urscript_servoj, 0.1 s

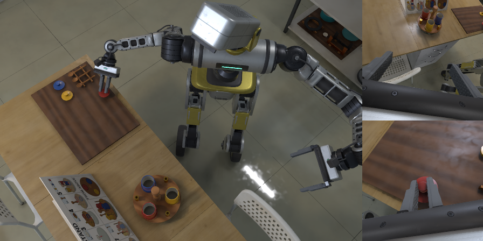R joints -48 1 76 96 -85 67 -76, 47 -558 58, 75 -15 -65, -20 -98 -1, 17. L joints 59 60 -31 93 -66 89 -43, 467 248 380, 16 -75 -65, -97 -24 3, 110. Torso joints 432. Base. Camera 864 -127 1511, -43 -3 -90, -10 99 2
servoj([-0.8319, 0.0187, 1.3335, 1.6775, -1.4881, 1.1749, -1.3308]) # right
rq_move(215) # right
servoj([1.0275, 1.0475, -0.5363, 1.6305, -1.1500, 1.5474, -0.7460]) # left
rq_move(0) # left
set_torso([0.432])
set_base([0.000, 0.000, 0.0000])

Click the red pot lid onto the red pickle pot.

servoj([-0.8129, 0.0037, 1.2871, 1.8409, -1.5754, 1.1532, -1.1912]) # right
rq_move(254) # right
servoj([1.0313, 1.0463, -0.5365, 1.6293, -1.1498, 1.5499, -0.7437]) # left
set_torso([0.431])
set_base([0.000, 0.000, 0.0002])
